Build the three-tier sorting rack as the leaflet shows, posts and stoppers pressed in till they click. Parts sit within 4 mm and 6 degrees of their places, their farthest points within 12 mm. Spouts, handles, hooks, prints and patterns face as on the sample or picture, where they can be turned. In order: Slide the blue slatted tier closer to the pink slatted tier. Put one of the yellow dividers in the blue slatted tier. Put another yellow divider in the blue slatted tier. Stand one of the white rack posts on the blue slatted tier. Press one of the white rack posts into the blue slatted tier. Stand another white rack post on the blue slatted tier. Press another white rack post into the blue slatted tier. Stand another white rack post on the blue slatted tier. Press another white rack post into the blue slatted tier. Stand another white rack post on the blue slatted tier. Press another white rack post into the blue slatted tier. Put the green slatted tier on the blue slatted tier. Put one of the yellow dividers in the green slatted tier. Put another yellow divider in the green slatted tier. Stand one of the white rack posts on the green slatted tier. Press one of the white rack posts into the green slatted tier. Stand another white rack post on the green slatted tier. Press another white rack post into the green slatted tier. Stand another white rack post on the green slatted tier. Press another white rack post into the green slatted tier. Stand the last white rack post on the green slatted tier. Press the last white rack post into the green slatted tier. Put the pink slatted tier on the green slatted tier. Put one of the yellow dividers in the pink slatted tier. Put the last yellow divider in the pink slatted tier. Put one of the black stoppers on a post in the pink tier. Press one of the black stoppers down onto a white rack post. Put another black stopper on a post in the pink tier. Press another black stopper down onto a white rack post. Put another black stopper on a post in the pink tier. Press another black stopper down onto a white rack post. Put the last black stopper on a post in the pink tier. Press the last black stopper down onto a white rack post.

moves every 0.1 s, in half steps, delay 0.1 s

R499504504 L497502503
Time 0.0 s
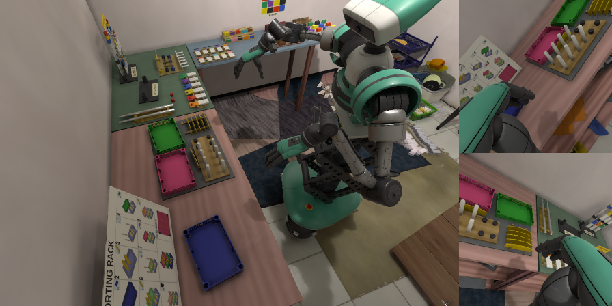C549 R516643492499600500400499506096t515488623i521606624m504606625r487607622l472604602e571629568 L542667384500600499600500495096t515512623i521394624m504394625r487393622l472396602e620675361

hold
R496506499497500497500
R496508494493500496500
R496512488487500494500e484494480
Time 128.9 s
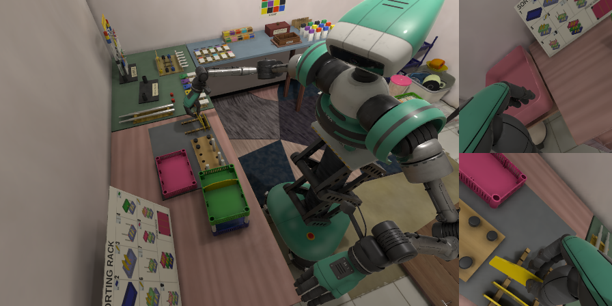C549 R448695488517598509412520456000t515539623i524553625m506553625r490541557l478540552e539652521 L549666288500600500594500534096t515512623i521394624m504394625r487393622l472396602e645658308

R535452396496466505500
R534456393494466504500
R536466392494466504500
R535472389494466504500
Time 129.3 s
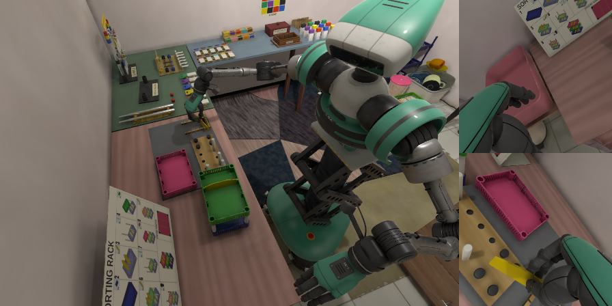C549 R454685466511599510425515436000t515539624i524553625m506553625r490542556l478541551e536653518 L549666288500600500594500534096t515512623i521394624m504394625r487393622l472396602e645658308

R536476388494466504500
R536478388495464503500
R537478390495464503500
R537478390492466504500
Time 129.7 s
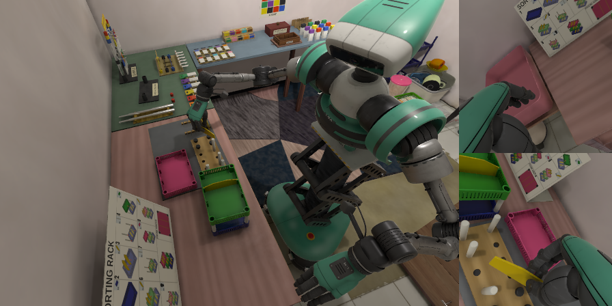C549 R462679440505599509445510417000t515539624i524553625m506553625r490542556l478541551e530657507 L549666288500600500594500534096t515512623i521394624m504394625r487393622l472396602e645658308

R537478390492466504500
R535480389493464502500
R535484389493464502500
R536490388491464501500
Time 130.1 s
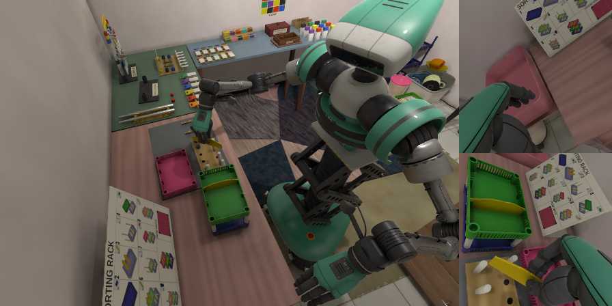C549 R469675420501600506465506407000t515539624i524553625m506553625r490542556l478541551e525659498 L549666288500600500594500534096t515512623i521394624m504394625r487393622l472396602e645658308

R536494388491466501500
R536498388493466502500
R536500388493464502500
R536502388491464501500
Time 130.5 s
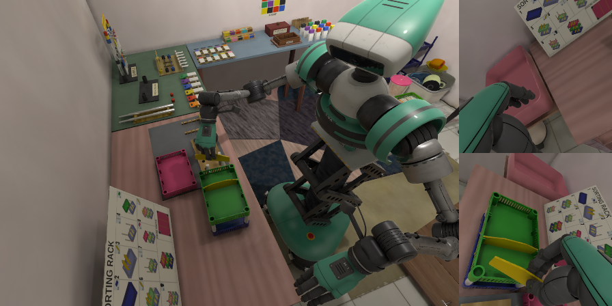C549 R476674397500600501489501401000t515539624i524553625m506553625r490542556l478541551e521659482 L549666288500600500594500534096t515512623i521394624m504394625r487393622l472396602e645658308

R535504389491464501500
R535510396492466499500
R533516403494470500500
R524524428494478500500
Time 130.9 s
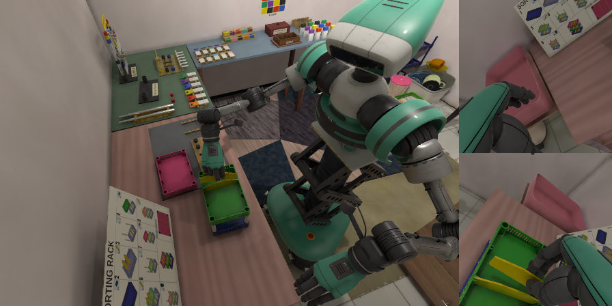C549 R483675374500600495515495401000t515539624i524553625m506553625r490542556l478541551e519657464 L549666288500600500594500534096t515512623i521394624m504394625r487393622l472396602e645658308

R513528462496488501500
R503524491
R499512502
hold
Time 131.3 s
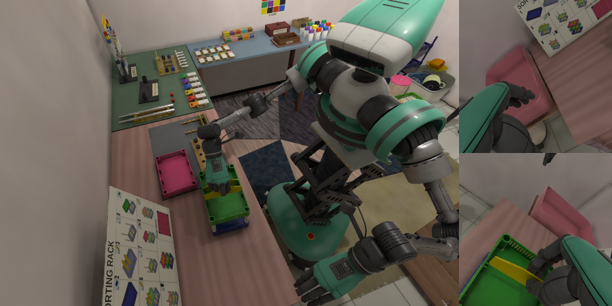C549 R486680363501600493525493404000t515539624i524553625m506553625r490542556l478541551e521657456 L549667287500600500594500534096t515512623i521394624m504394625r487393622l472396602e645658308

R500500500
hold
hold
R504502501504500499500
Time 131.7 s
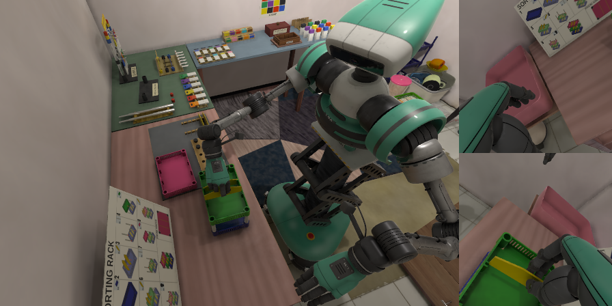C549 R486680363501600493525493403000t515539624i524553625m506553625r490542556l478541551e521658456 L549666288500600500594500534096t515512623i521394624m504394625r487393622l472396602e645658308

R506504502
R504504499
R501506498
R501506498
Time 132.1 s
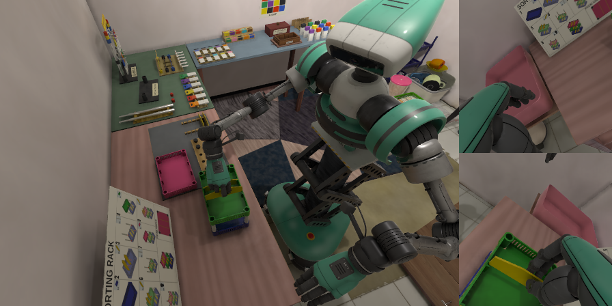C549 R487681364501600494525494403000t515539624i524553625m506553625r490542556l478541551e521658456 L549666288500600500594500534096t515512623i521394624m504394625r487393622l472396602e645658308

R501506498
R501504498
R501504498
R503506497
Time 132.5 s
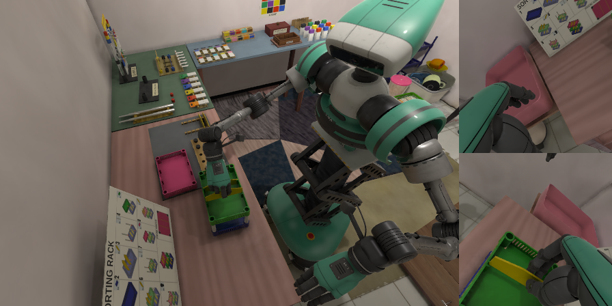C549 R487682363501600494525494403000t515539624i524553625m506553625r490542556l478541551e521658456 L549666288500600500594500534096t515512623i521394624m504394625r487393622l472396602e645658308

R503508497
R501512498
R500510500
R500506500
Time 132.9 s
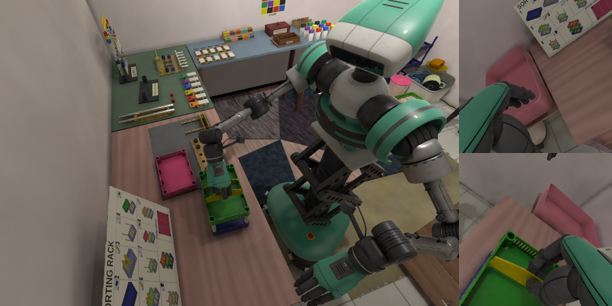C549 R487684363501600495525494403000t515539624i524553625m506553625r490542556l478541551e521659455 L549666288500600500594500534096t515512623i521394624m504394625r487393622l472396602e645658308

hold
hold
hold
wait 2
R499498502
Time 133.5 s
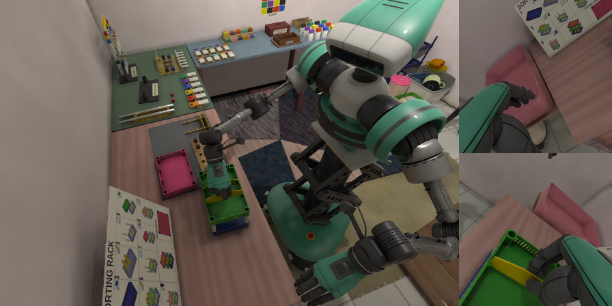C549 R487685363501600495525494403000t515539624i524553625m506553625r490542556l478541551e522659455 L549666288500600500594500534096t515512623i521394624m504394625r487393622l472396602e645658308

hold
hold
hold
R500510500
R500520500
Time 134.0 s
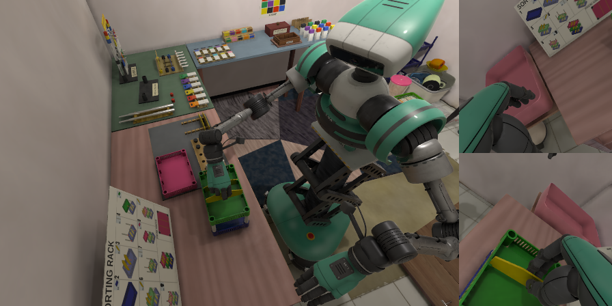C549 R487685363501600494525494403000t515539624i524553625m506553625r490542556l478541551e522659456 L549666288500600500594500534096t515512623i521394624m504394625r487393622l472396602e645658308

R502526501
R501524503
R499516502
hold
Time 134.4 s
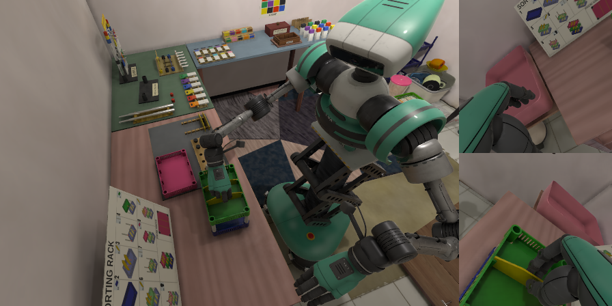C549 R487690363501600495525495403000t515539624i524553625m506553625r490542556l478541551e523661456 L549666288500600500594500534096t515512623i521394624m504394625r487393622l472396602e645658308

hold
hold
R502496501t500503499i500498499m500497498
Rt500501500i500499500m500499500
R500496500t500499500i500501500m500501500
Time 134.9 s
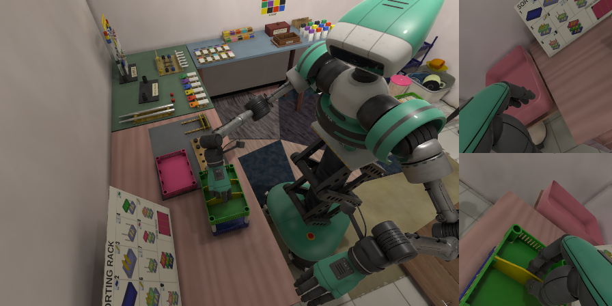C549 R487690363501600494525494403000t515539624i524554625m507554625r490542556l478541551e523661456 L549666288500600500594500534096t515512623i521394624m504394625r487393622l472396602e645658308

R500494500t500498500i500502500m500502500
R500482500t500498500i500503500m500503500
R500470500t500497500i500503500m500503500
R500466500t500492500i500509500m500509500r500500503l500500502
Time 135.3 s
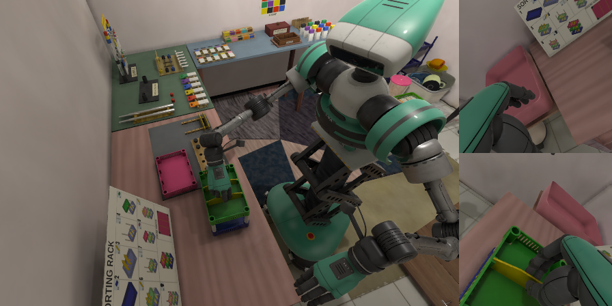C549 R487688363501600494525494403005t514537624i524556625m507556625r490542556l478541551e522660456 L549666288500600500594500534096t515512623i521394624m504394625r487393622l472396602e645658308

R500468500r500499504l500499503
R500480500i500506500m500506500r500497505l501498506
Rr500499506
Rl500500503
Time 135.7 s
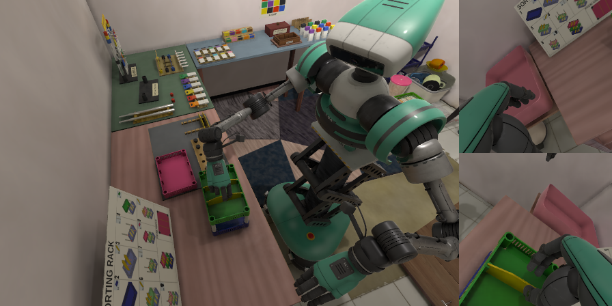C549 R487682363501600494525494403020t514529624i524564625m507565625r490540561l478539556e521658455 L549666288500600500594500534096t515512623i521394624m504394625r487393622l472396602e645658308

Rr500501503l500500502
Ri500501500r500500501
Rt500495502i499507502m499497498
Rt500483503i498520503m498485486r500499501
Rt500471501i497531501m499479468r500500501
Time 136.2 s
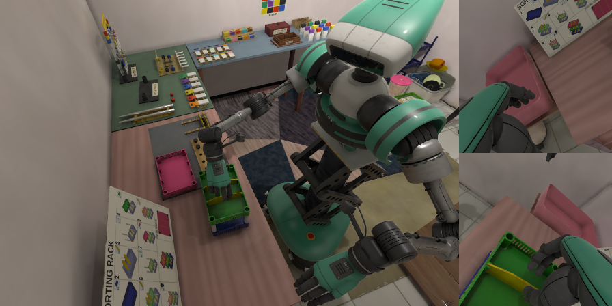C549 R487683363501600494525494403023t514528624i524567626m506564625r490540565l478539558e521658455 L549666288500600500594500534096t515512623i521394624m504394625r487393622l472396602e645658308

Rt501468498i495530497m501484457l501500501
Rt501475496i494520495
Ri495509497l500500501
Rm500500495
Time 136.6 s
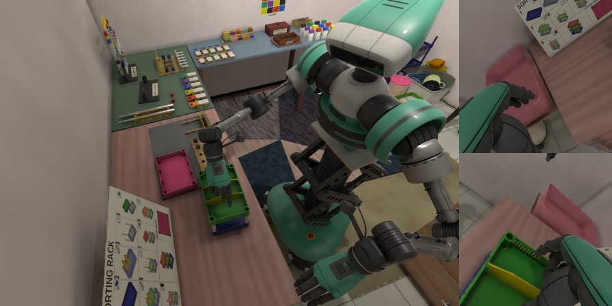C549 R487683363501600494525494403067t515491624i517604624m506543579r490540566l479539559e521658455 L549666288500600500594500534096t515512623i521394624m504394625r487393622l472396602e645658308

Rm500501496
hold
R500496500t500508502i500498501
R499486502t500514502i500492502e494490504
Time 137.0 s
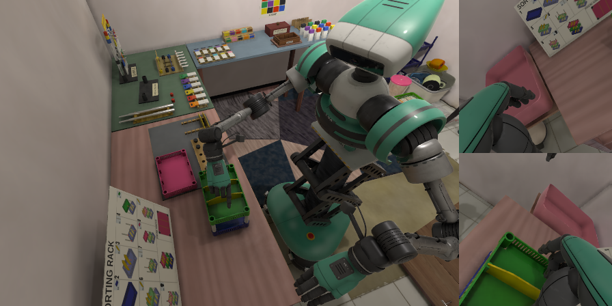C549 R487683363501600494525494403072t515488623i516605624m506544575r490540566l478539560e521658455 L549666288500600500594500534096t515512623i521394624m504394625r487393622l472396602e645658308

R498474506500504500500t500516501i500489501
R489476526500516500500t500512500i500488501
R480484548502530501500t499510500i499489500
R473494561503536499500t499512500i499488500
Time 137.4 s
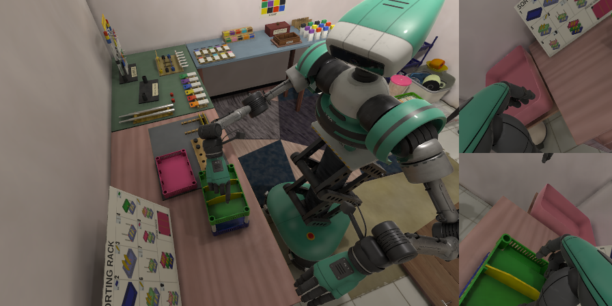C549 R486679365500600495521495402049t515505625i516593626m506544574r490540566l478539560e520657458 L549666287500600500594500534096t515512623i521394624m504394625r487393622l472396602e645658308

R473498563503538499500t500513500i500490500
R470502564503538499500i500490500
R470502564502538501500t500502500i500496500
R470502564502540501500t500501500i500495500
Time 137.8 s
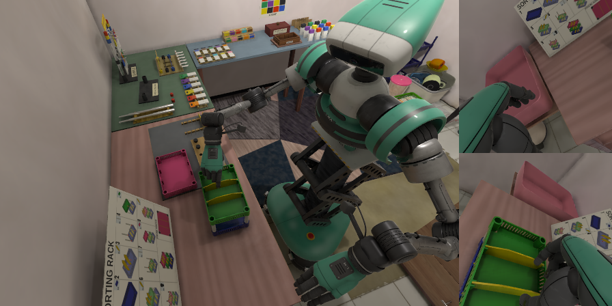C549 R481678378500600496494496400028t515518625i515580626m506544574r490540566l478539560e521660470 L549666288500600500594500534096t515512623i521394624m504394625r487393622l472396602e645658308

R473504563503540499500i500496499
R473504563503538499500t501506499i501491499m500500498r500500498l501500498
R473506563503538499500t500501500i500498500m500499500r500500501l501500500
R471508562503538499500m500500501r500500501
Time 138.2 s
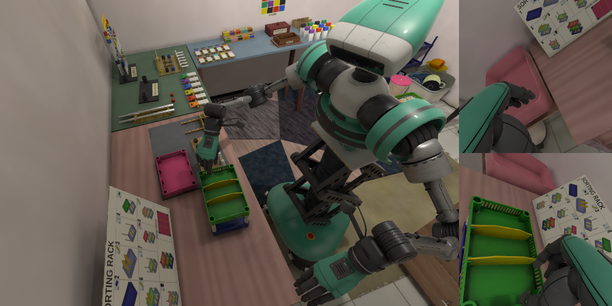C549 R475679391499600498466498406023t515520624i515573625m506544574r490540565l479539559e523663481 L549666288500600500594500534096t515512623i521394624m504394625r487393622l472396602e645658308

R471512562503538499500m500500501r500500501l500500501
R473520563503538499500t500499500
R474528559503536499500
R483546539503524499500
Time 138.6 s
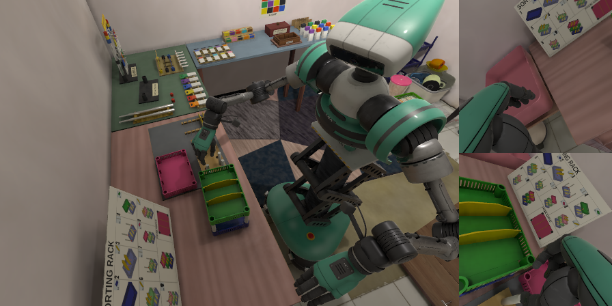C549 R469682404500600499442499419023t515520625i515573625m506544574r490540566l479539560e526664489 L549666288500600500594500534096t515512623i521394624m504394625r487393622l472396602e645658308

R492562518
R498558506
R500540500
R501520498
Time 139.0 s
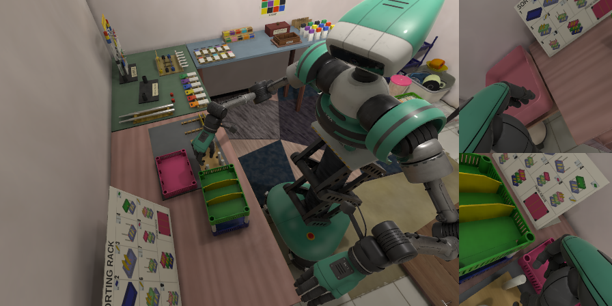C549 R466693409500600500433501425024t515520625i515574625m506544574r490540566l479539560e530667493 L549666288500600500594500534096t515512623i521394624m504394625r487393622l472396602e645658308

hold
hold
hold
R501508498500502500500t500506500i500495500
R501516496
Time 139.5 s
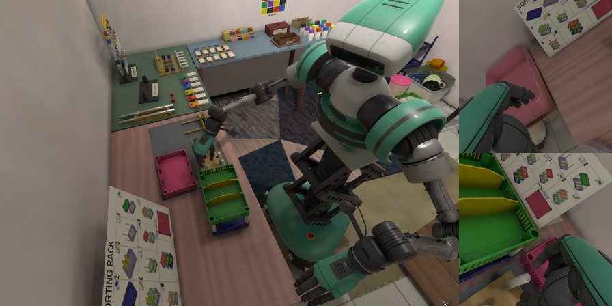C549 R466695409500600500434500425024t515520625i515574625m506544574r490540566l479539560e530668493 L549666288500600500594500534096t515512623i521394624m504394625r487393622l472396602e645658308

R501524496t500506500i500495500
R499524497499500502500t500505500i500495500
R499522497t500504500i500495500
R501516498t500505500i500494500
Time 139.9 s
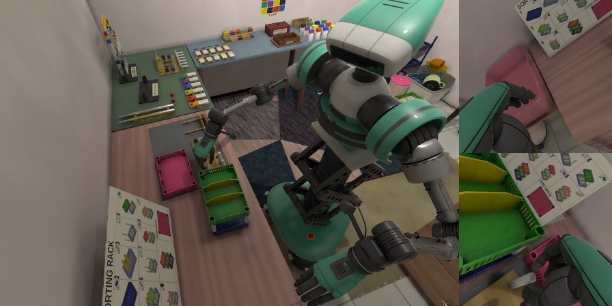C549 R466700408500600500433500426014t515527625i515568626m506543574r490540566l479539560e531669492 L549666288500600500594500534096t515512623i521394624m504394625r487393622l472396602e645658308

Rt500505500i500494500
R500504500t500505500i501494500
Rt500505500i501494500
Rt500501499i500497499
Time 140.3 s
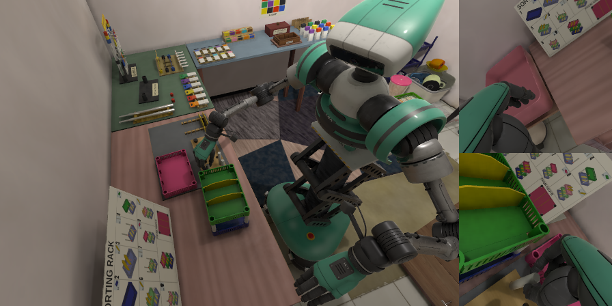C549 R466702408500600500433500426005t515532625i516561626m506543574r490540566l479539560e532670492 L549666288500600500594500534096t515512623i521394624m504394625r487393622l472396602e645658308

Rt500505498i500494498m500500499r500500499l500500499
Rt501510496i502490496m500500497r500500497l500500497
Rt501511497i502491497l501500497
Ri502490497m500500497r500500497
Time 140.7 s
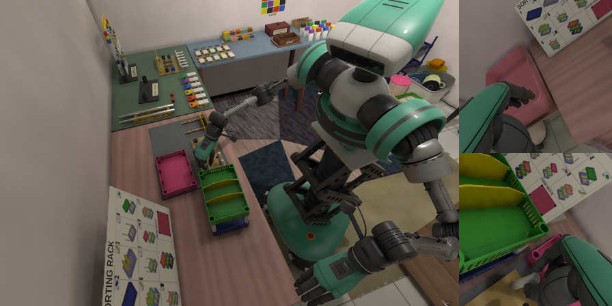C549 R466702408500600500433500426003t515533624i516559625m506544572r490540564l479539558e532670492 L549666288500600500594500534096t515512623i521394624m504394625r487393622l472396602e645658308

Rm500500497r500500497l501501497
Ri501490497m500500497r500500497
Rm500500497r500500497l500500498
R500488500m500500497r500500497l500500498
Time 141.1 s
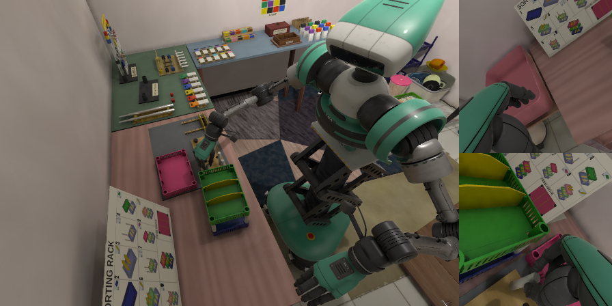C549 R466702408500600500433500426003t515533624i516559626m506544569r490540561l479540555e532670492 L549666288500600500594500534096t515512623i521394624m504394625r487393622l472396602e645658308

R500472500
R500444500m500500497r500501498l500501498
R502420501
R500398500
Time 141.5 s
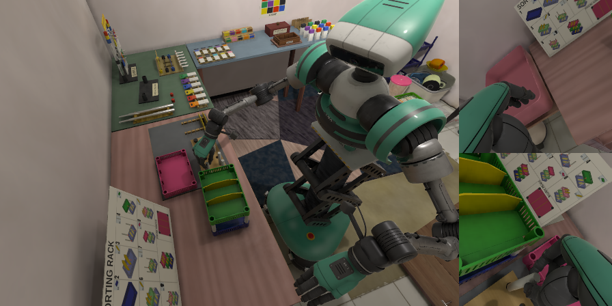C549 R466697408500600500433500426003t515533624i516559626m506544566r490540558l479540553e531668492 L549666288500600500594500534096t515512623i521394624m504394625r487393622l472396602e645658308

R500390500m500501498r499501499l500501499
R500386494
R504392482500502500500e461458472
R508416452500506500500r500501499e463462452
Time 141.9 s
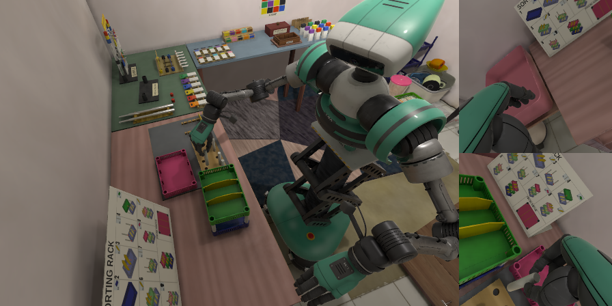C549 R466675408499600500433500426003t515533624i516559626m506545563r490541557l478541551e525662490 L549666288500600500594500534096t515512623i521394624m504394625r487393622l472396602e645658308

R512444422501510498500
R514470397501514498500
R516488389500516500500
R517498387499516502500
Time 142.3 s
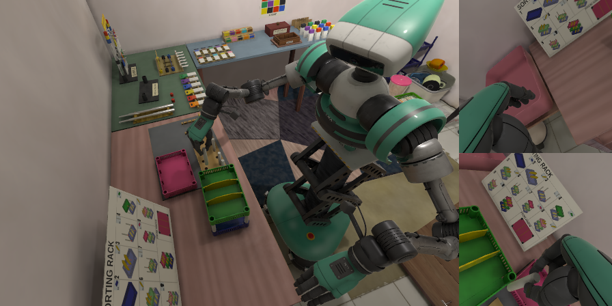C549 R469662391500600500427501431003t515533624i516559626m507545563r490542556l478542551e517654471 L549666288500600500594500534096t515512623i521394624m504394625r487393622l472396602e645658308

R516500389499514502500
R514500389499514502500
R515500387498514499500
R517502387498516499500
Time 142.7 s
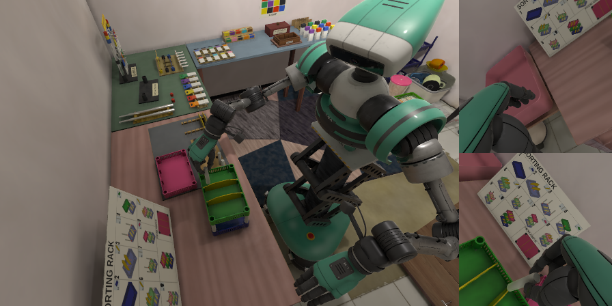C549 R472661368500600501420500440003t515533624i516559626m507545563r490542556l478542551e518649451 L549666288500600500594500534096t515512623i521394624m504394625r487393622l472396602e645658308

R516504389499514502500e517454411
R515512399499512502500e515444425
R511520417497512501500e514446439
R505526449497508501500e509466467
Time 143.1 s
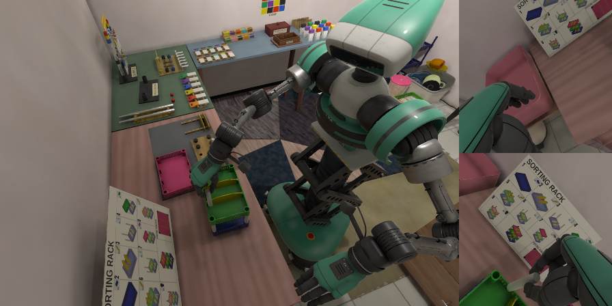C549 R475663348500600501416501446003t515533624i516559626m507545563r490542556l478542551e521642438 L549667288500600500594500534096t515512623i521394624m504394625r487393622l472396602e645658308

R501526479e501486492
R499520497e496498505
hold
hold
